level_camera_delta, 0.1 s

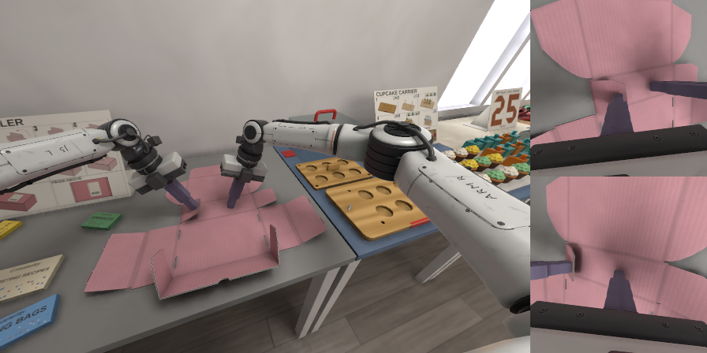R -114 422 419, -36 93 -10, 89 38 25, 0. L -225 397 387, 36 93 10, 89 -37 25, 0. Base. Camera 439, 0 60 80, 100 0 0

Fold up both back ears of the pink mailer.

R500506500500500499500 L506516503500500500500 B500500500
